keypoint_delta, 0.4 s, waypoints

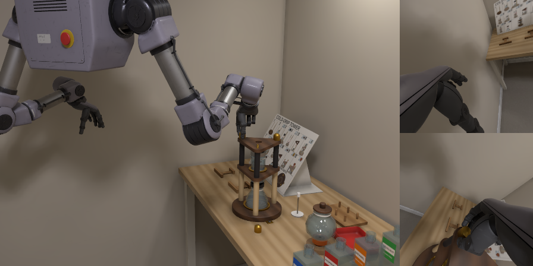R 160 406 1409, 0 100 -1, -7 1 100, 25, tips 17 27 124, 22 66 124, 5 68 125, -12 42 55, -28 39 52. L -470 415 1558, 1 100 0, -47 0 -88, 96, tips 15 12 123, 26 -105 124, 5 -106 125, -16 -106 122, -40 -102 103. Base. Camera 706, 0 27 96, 100 1 0

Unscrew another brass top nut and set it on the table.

R499499501464500518537499487t500500500i500500500m500500500r500500500l500500500 L500500500500500501500500501 B500500500
